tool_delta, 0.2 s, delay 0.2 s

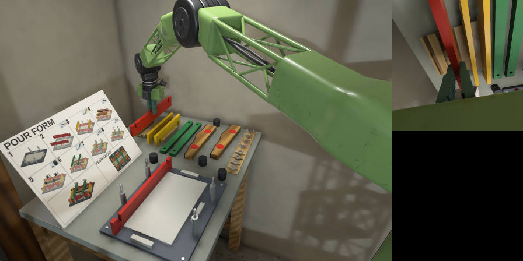R -201 568 1102, 0 100 0, 91 0 -40, 11. Base. Camera 663, 0 51 86, 100 0 0

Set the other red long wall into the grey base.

R500500411500500500489 B500500500
